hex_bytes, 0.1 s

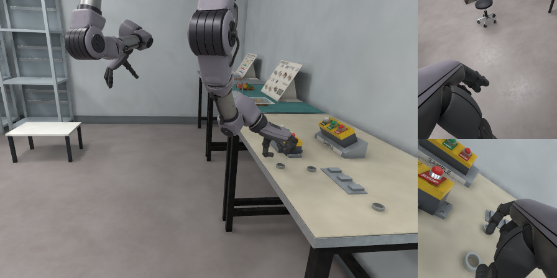R 261 367 885, 25 97 4, 97 -25 -2, 29, tips 15 16 108, 24 77 110, 5 43 74, -11 40 66, -27 38 59. L -375 188 1273, 23 92 33, 95 -28 13, 96, tips 15 12 123, 26 -105 124, 5 -106 125, -16 -106 122, -40 -102 103. Base. Camera 1211, 1 34 94, 100 -4 0

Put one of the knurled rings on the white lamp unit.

7EB7F081680E7EF7FFB0B800800800800800800800800800800800800800800800800800800800800800000800800800800800800800800800800800800800800800800800800
